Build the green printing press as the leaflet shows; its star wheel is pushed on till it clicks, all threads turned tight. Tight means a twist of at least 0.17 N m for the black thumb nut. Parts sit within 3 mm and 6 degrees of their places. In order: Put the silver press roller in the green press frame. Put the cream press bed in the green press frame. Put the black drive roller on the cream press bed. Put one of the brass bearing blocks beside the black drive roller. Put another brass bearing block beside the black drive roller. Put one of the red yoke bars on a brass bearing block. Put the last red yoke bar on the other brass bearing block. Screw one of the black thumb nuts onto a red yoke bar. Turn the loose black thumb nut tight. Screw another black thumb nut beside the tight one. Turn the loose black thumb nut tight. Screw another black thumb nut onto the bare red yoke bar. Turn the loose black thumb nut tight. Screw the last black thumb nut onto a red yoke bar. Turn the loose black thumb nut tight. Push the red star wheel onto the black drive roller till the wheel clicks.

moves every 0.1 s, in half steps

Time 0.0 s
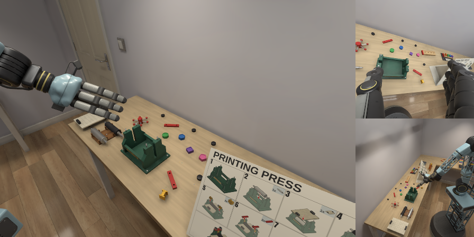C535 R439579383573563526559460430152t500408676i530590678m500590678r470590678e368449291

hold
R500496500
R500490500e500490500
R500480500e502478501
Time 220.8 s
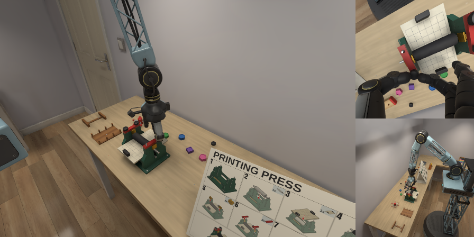C535 R475627400500600500478500597015t500478658i530598675m500517660r470598675e445446388

R501500499500610500500i500496502r500497501
R501500499500608500500e461510535
R501500499500608500500
R500500497499608499500
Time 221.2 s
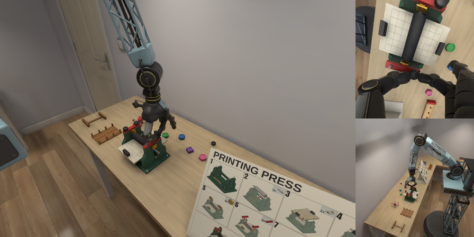C535 R475627400499600500556500583015t500478658i530594676m500517660r470595676e437448395

R500500497499606499500e454516539
R500500497500602500500e455518537
R500500497501596499500
R500500497499592499500
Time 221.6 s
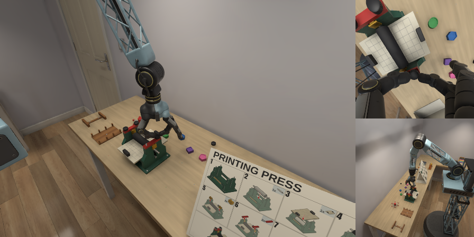C535 R475627400500600501598500521015t500478658i530594677m500517660r470595676e429452402

R500500497499592499500e460520530
R499500499500590500500
R499500499500588500500e468518525
R499500499500586500500
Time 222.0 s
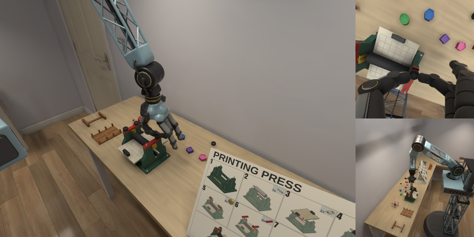C535 R475627400500600501589501455015t500478658i530594677m500517660r470595676e421456408

R499500499499584499500
R499500499500584500500e471518519
R499500499500584500500
R497500500500586500500
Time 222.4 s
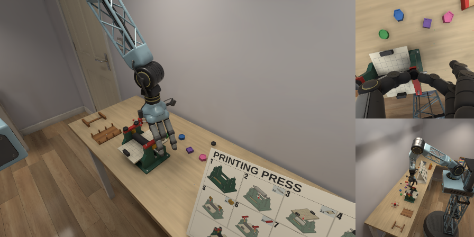C535 R475627400500600501545501411015t500478658i530594677m500517660r470595676e416459412

R497500500500584500500e474518517
R497500500500582500500e463526525
R499500501500582500500
R499500501500584500500e480520514
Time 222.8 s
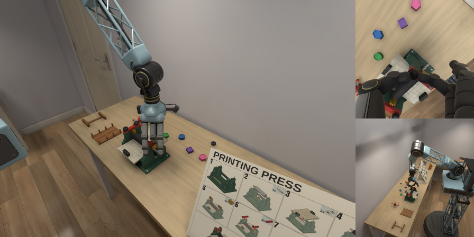C535 R475627399501600501485501401015t500478658i530594677m500517660r470595676e410463416

R499500501500576500500
R499500501500546500500
hold
hold
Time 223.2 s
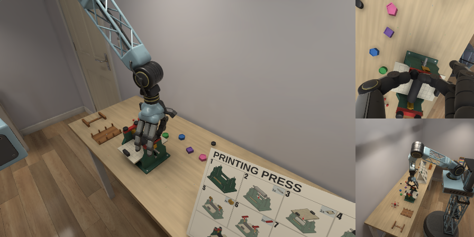C535 R475627400500600501451501413015t500478659i530594677m500517660r470595676e408464417

Rt500515491m500476485
Rt500507496m500488494
Rt500499500m500499500
R500498500m500501500
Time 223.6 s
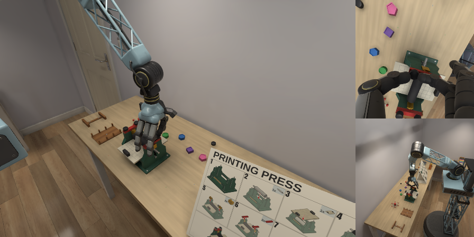C535 R475627399500600501452501413015t500478659i530594677m500517660r470595676e408464417

Rt500499500
Rt500498500m500502500
R500500500t500497500m500502500
Rt500495500i500509496m500506500r500509496
Rt500494500i500517491m500507500r500519490
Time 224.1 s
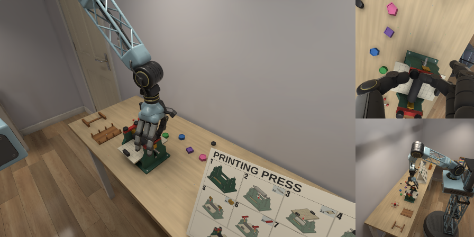C535 R475627400500600501451501413021t500475658i530596676m500520661r470597675e408464417

Rt500496500i500517490r500520488
Ri500516489r500516489
Ri500515489r500512490
R500496500i500512491r500509493
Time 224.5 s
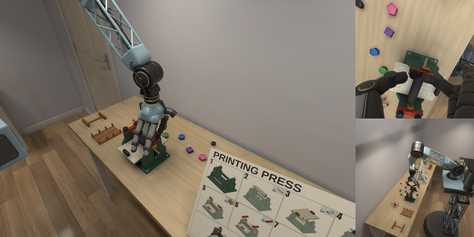C535 R475627400500600501451501413030t500472658i530617663m500525661r470618662e408464417

R500474500500494500500i500507494r500506495
R507454502500482500500m500501499
R528460509500454500500t500498499i500501499m500503499e502478487
R549482516499426501500t500498500i500505496
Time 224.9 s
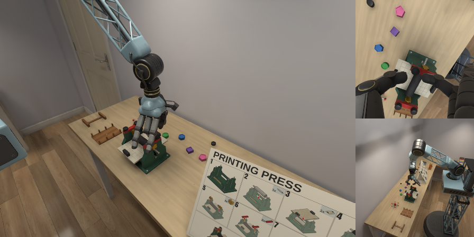C535 R476620400501600501460501408031t500471658i530621660m500526660r470624657e407459414

R562502521497412500500i500505496
R562510518500408500500i500502498e555510491
R558516517500406500500
R553520518500406500500
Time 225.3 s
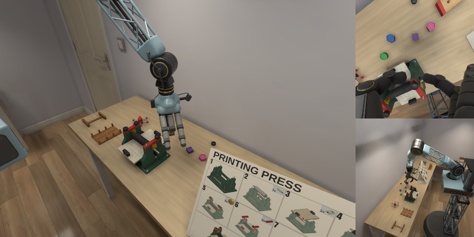C535 R490621405500600500533500406035t500470658i530623659m500528660r470624657e418462413

R553522518501406499500i500502498
R552520517501404499500i500503497e561508480
R552520517500404500500e560514481
R551522518500402500500e563514479
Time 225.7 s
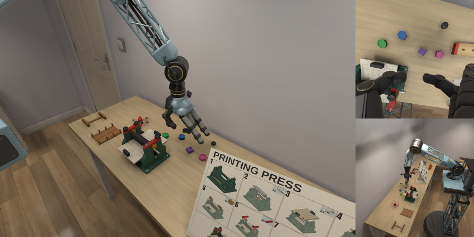C535 R499625408500600500582500443036t500469658i530622659m500528660r470624657e431464409

R551524515501400501500i500504496e564514474
R549524514501400501500e563516473
R551524515501400499500e561516471
R551524518501400499500
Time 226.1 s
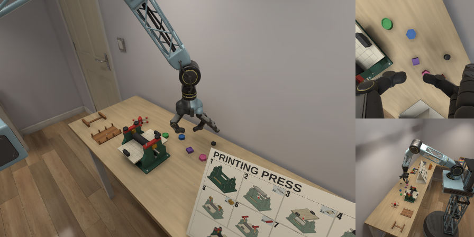C535 R512631412500600500597500524036t500469658i530622659m500528660r470624657e445468404

R549526516500400500500
R549528514500400500500
R551528515501400499500e560528467
R551528518503400500500e557530467
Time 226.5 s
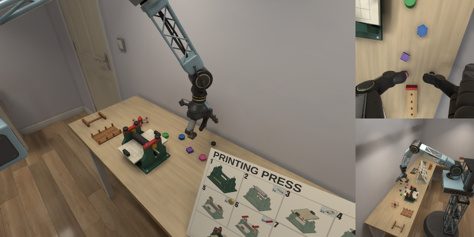C535 R523637416500600500555500584036t500469658i530622659m500528660r470624657e458474397

R549530516501400501500
R552532517500400500500
R555536517501400499500
R553538518503400500500
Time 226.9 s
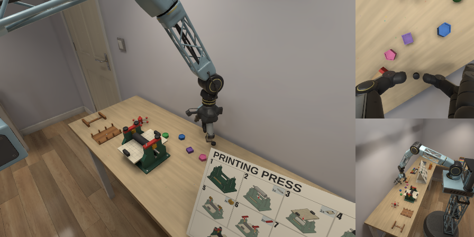C535 R534644419500600499482501598036t500469658i530622659m500528660r470624657e470483390

R549542516503406500500e550558468
R542544512501418499500e541560477
R528534509501444499500
R513516504501474499500
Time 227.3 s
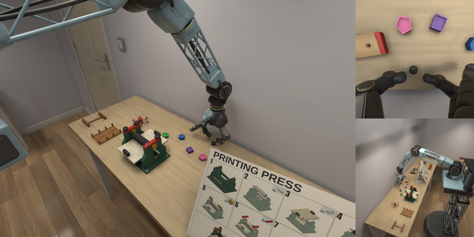C535 R542652422499600499433500574036t500469658i530622659m500528660r470624657e479495384

hold
hold
hold
R499500499
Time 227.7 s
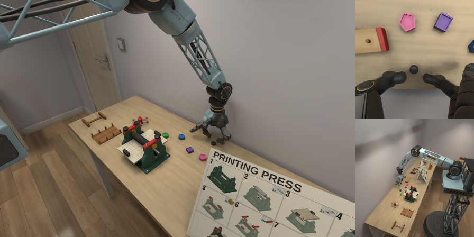C535 R543653422500600500428500570036t500469658i530622659m500528660r470624657e480495384

R499506499
R496514499
R497524497
R499528499t500502499i500503497m500499500
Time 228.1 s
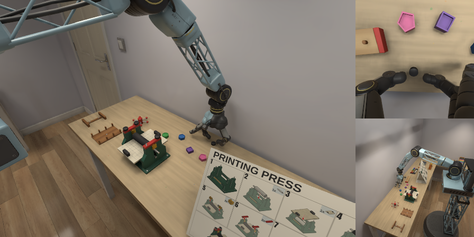C535 R543656422500600500428500570036t500469658i530622659m500528660r470624657e480497384

R500522500t500506499m500495500
R500510500t500509500m500492500
R500502500t500511500i500503497m500489500
Rt500509500m500490500
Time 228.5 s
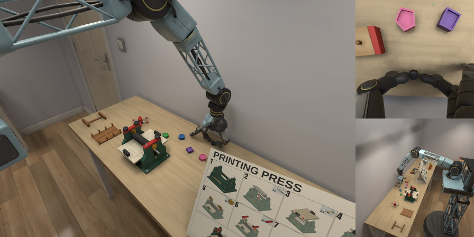C535 R543659422500600500428500570021t500477658i530621660m500521660r470624657e480500384

Rt500507500m500495500
Rt500496499m500498499
Rt500498498i500502498m500495497r500497503
Ri500499500r500494505
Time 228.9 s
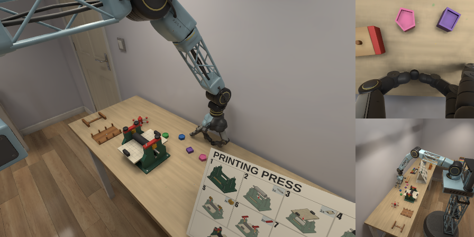C535 R542659422500600500428500570017t500478658i530620661m500518660r470624657e480500384

Rt500502498i500498501m500494498r500493506
Rt500503499i500499501m500496499r500493506
R500496500r500493505
R499470499501500499500t500504499i500502498m500496499
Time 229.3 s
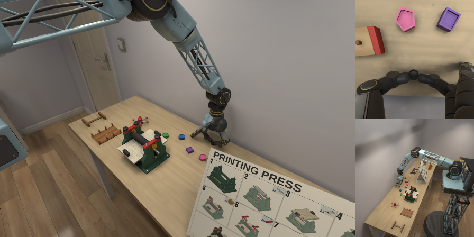C535 R542659422500600500428500570016t500477657i530616665m500516659r470616665e480500384

R496438499504500493500i500499500m500495498
R490414496509500486500t500505498i500498501m500493497r500494504
R482410493513500482500i500493505m500492497r500492505
R475412488515492478500t500506498i500492505r500492505
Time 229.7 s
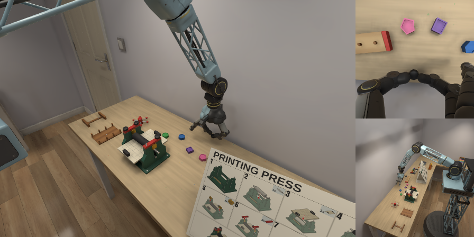C535 R541643421509599506428502570016t500478658i530614666m500517660r470608669e477481381

R464414482515476472500t500506497i500492505m500491496r500493504
R451414478513460468500t500507497i500492505m500490495r500493504
R438414473509450463500i500492505m500489495r500493503
R427420470504446463500i500492504r500494503
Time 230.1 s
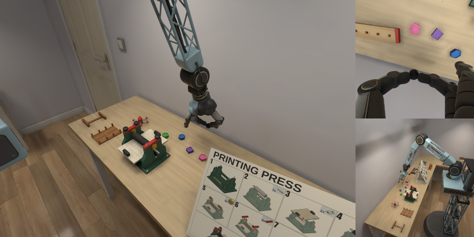C535 R531624417529594521415515550015t500478658i530603672m500517660r470600674e470456372

R414430469496442467500e442416486
R407440464489440472500e436428497
R406450460482440478500i500496501r500498501e431436506
R403458460475440485500e428442509
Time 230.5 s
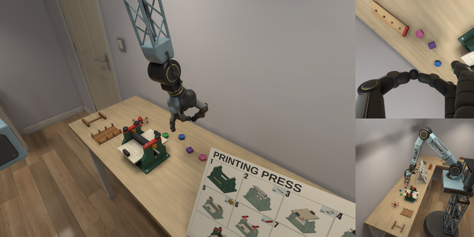C535 R512611410537588530407536508015t500478658i530597675m500516661r470596676e456440371

R402468461469438494500e433448503
R399478461465438501500e444454493
R399486459463436508500e462460481
R399494459463436513500e484468469
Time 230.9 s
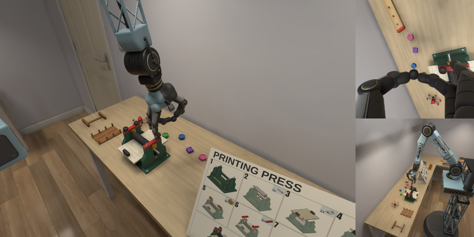C535 R490605401526594524416534457015t500478658i530594676m500516661r470595676e444429369

R399506461461438518500
R402520461464440521500
R412540463470442521500
R427558468476448518500e567544494
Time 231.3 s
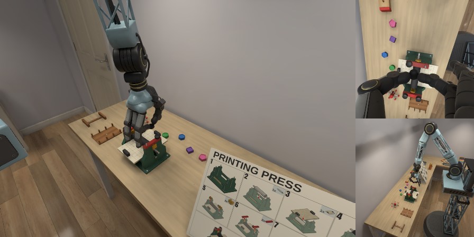C535 R469609392507600507443510419015t500478658i530594676m500516661r470595676e448428363

R455572482484462512500e558560522
R482566495493478507500e540558536
R494538500497490503500e522534523
R499510499e508510506
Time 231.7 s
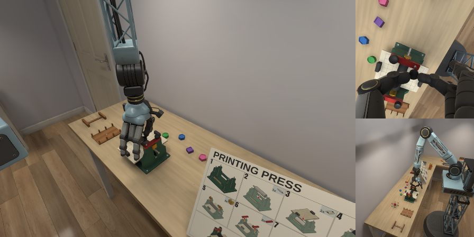C535 R462621390500600500460500408015t500478658i530594676m500516661r470595676e456438369

R500500497e501502499
Re500500500
Re500500500
Re500500500
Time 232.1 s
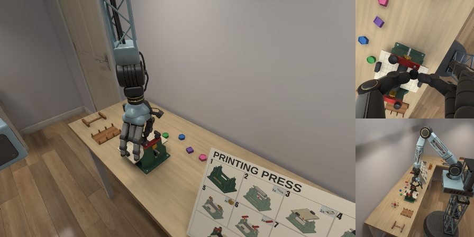C535 R462621390501600500460500408015t500478658i530594676m500516661r470595676e456438369

Re500500500
Re500500500
hold
R501502499
R504506496
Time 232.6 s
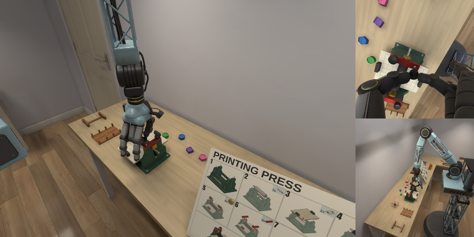C535 R462621390501600500460500409015t500478658i530594676m500516661r470595676e456438369

R506508494
R507508496
R506508497
R503510497500500503500
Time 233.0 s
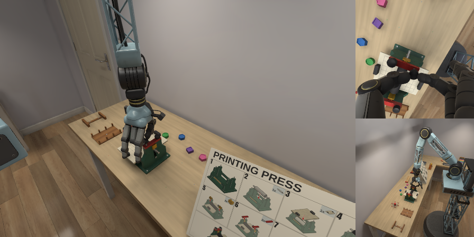C535 R464623389500600500460500409015t500478658i530594676m500516661r470595676e457440370

R501512499
R501512499500500500500
R499510501
hold
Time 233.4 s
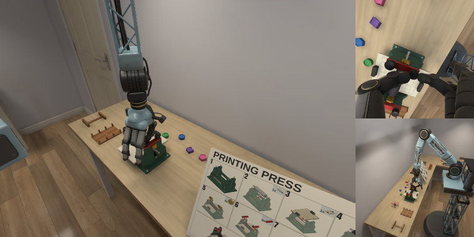C535 R464626388500600500460500408015t500478658i530594676m500516660r470595676e459442371

R500500500
hold
R499500501
hold
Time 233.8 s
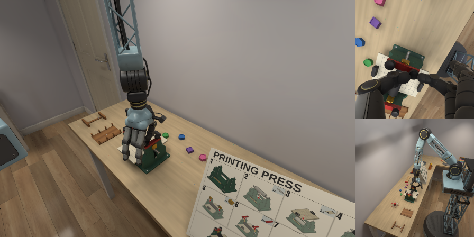C535 R464626388500600500460500409015t500478658i530594676m500516660r470595676e459442371

hold
hold
R499500501500546500500
R497502503500594500500
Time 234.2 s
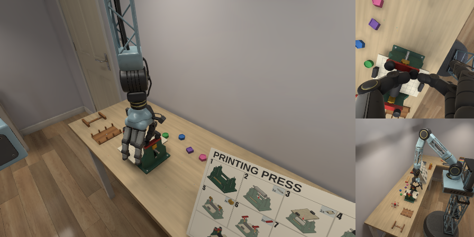C535 R464626388500600500449500414015t500478658i530594676m500516660r470595676e458442371

R497502503500614500500
R499502504500614500500
R500502503500614500500
R500502503499614499500
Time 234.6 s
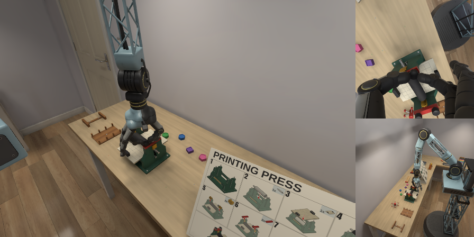C535 R464626389500600500402500481015t500478658i530594676m500516660r470595676e455442374

R500502503499614499500
R500502503500614500500
R501502501500614500500
R501502501500614500500
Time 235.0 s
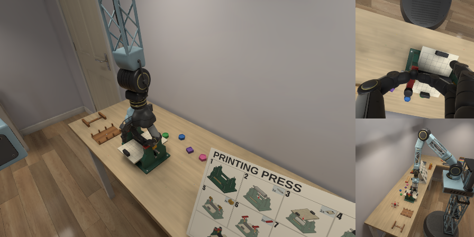C535 R464626389500600500421500561015t500478658i530594676m500516660r470595676e453442377

R501502501500614500500
R503502500500614500500
R503502500500614500500
R501502499500614500500
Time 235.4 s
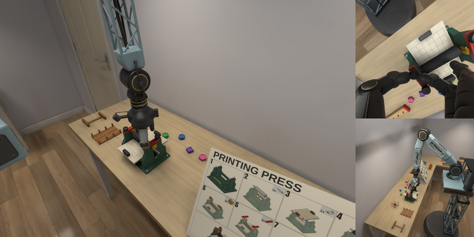C535 R464626389500600500494500600015t500478658i530594676m500516660r470595676e452442378

R501502499500614500500
R501502499500614500500
R500502497500614500500e483502519
R500502497500614500500e480504522
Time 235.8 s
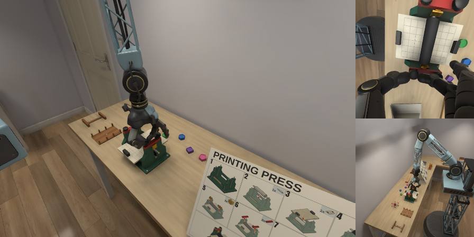C535 R465626389500600500567500575015t500478658i530594676m500516660r470595676e450442380

R500502497500628500500e476504524
R499502496499632499500e474504525
R497502497499620499500
R497502497500614500500
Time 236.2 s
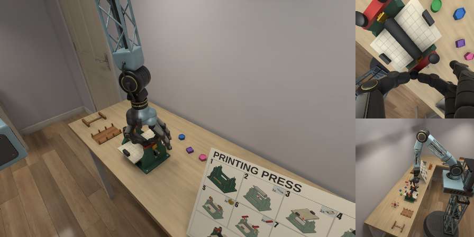C535 R465626389500600500600500504015t500478658i530594676m500516660r470595676e444443385

R497502497500608500500
R499502499500602500500
R497502500500596500500e454514542
R497502500500590500500
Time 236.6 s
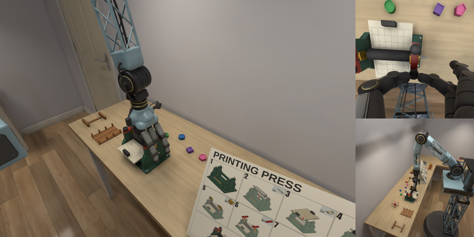C535 R465626388500600500567501426015t500478658i530594676m500516660r470595676e437444392

R497502500500586500500
R497502500500586500500
R497502500499586501500e471510525
R497502503499584501500
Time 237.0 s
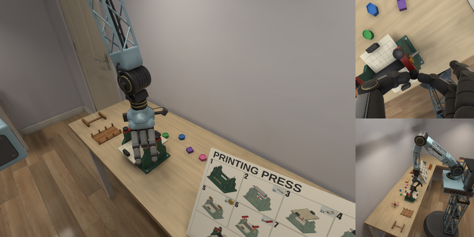C535 R464626388500600500509500400015t500478658i530594676m500516660r470595676e431446397

R497502503499582499500
R499502501500584500500
R499502501500584500500
R499502501500584500500
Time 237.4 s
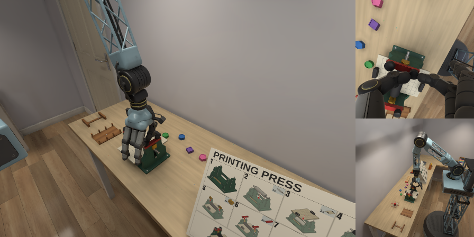C535 R464626388500600500449500414015t500478658i530594676m500516660r470595676e427448400

R499502501500584500500e484510515
R500502503500582500500
R500502503500580500500
R500502503500580500500
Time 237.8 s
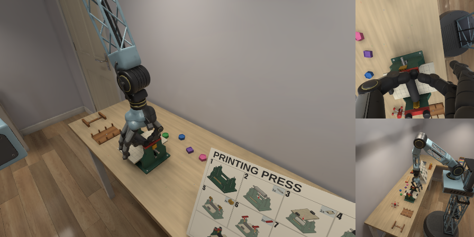C535 R464626389500600500409500459015t500478658i530594676m500516660r470595676e424449402

R500502503500582500500e486508511
R500502503500582500500
R500502503500568500500t500504498m500494497
R501502501500542500500t500501500m500499500
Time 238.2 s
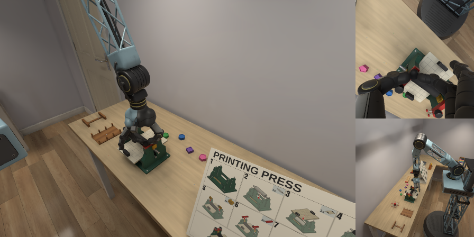C535 R464626389500600500401500516015t500478658i530594676m500516660r470595676e422450404

R501502501500518500500t500499500m500501500
hold
Rt500498500m500502500
Rt500498500
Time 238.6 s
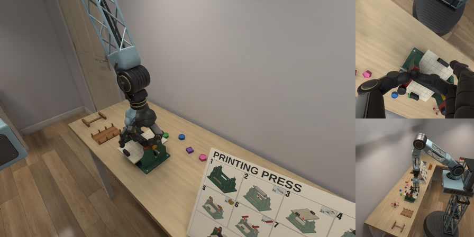C535 R464626389500600500403500524018t500477658i530594676m500518660r470595676e422450404

Rt500496500i500504498m500506500r500504498
Rt500497500
R499500499500480500500t500499500i500515492r500515492
R499500499499446501500i500519490m500501500r500517490
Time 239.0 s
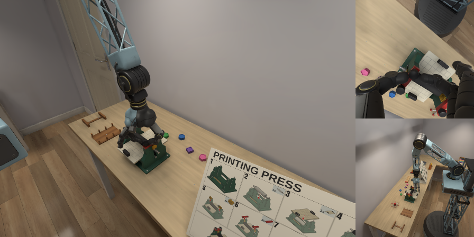C535 R463626389500600500401500513025t500474658i530604671m500523660r470605672e422450404

R499498499499424501500i500516491r500516490e503498497
R501498499500416500500i500515490r500515489
R501500499500416500500i500510492r500511491e510496493
R500500497500418500500i500508494e509496494
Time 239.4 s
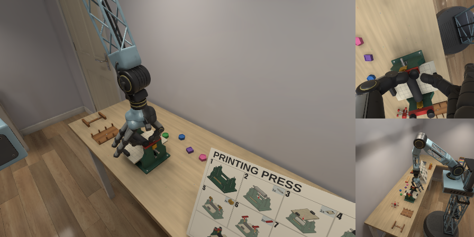C535 R464626389500600500412500453025t500474658i530622660m500523660r470622659e424449402

R499500499500418500500r500504497
R501498499500418500500i500502498
R503498497501418501500r500501499e513494490
R501500499501416501500i500502498
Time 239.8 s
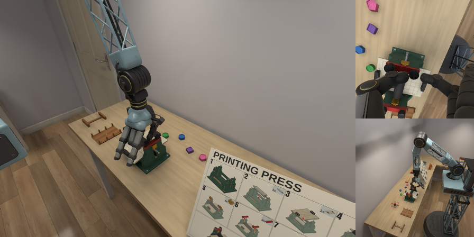C535 R464626388500600500455500411025t500474658i530622659m500523660r470624657e427448400

R500500500500416500500i500504497
R501498501500416500500
R503498500500416500500i500502498
R501500499500414500500
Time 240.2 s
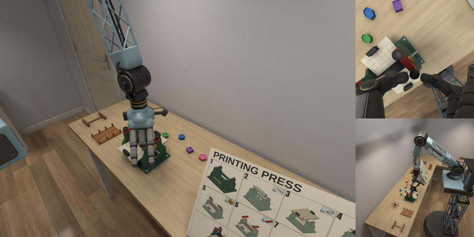C535 R464626388500600500517500401025t500474658i530625657m500523660r470624657e430446397

R501500499500414500500e522492482
R500500500501412501500
R500500500501410501500
R501500501500408500500
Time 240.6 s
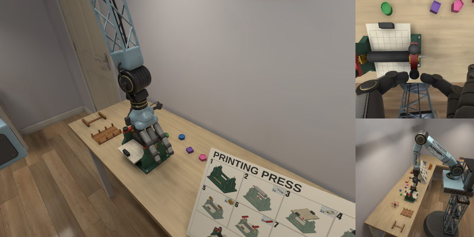C535 R464626388500600500574500433025t500474658i530625657m500523660r470624657e436445392

R501498501500404500500
R499498501500398500500
R500500500501392501500
R500500500500390503500
